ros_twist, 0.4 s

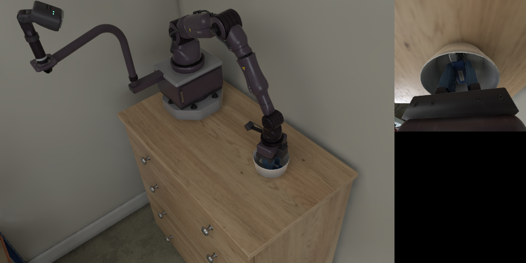R 454 -9 20, 0 0 -100, -23 97 0, 23. Camera 1063 -607 969, -64 36 -68, 58 81 -11

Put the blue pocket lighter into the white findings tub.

twist: {linear: {x: 0.001, y: 0.000, z: 0.007}, angular: {x: 0.00, y: -0.01, z: 0.00}}
gripper: {position: 0.046}
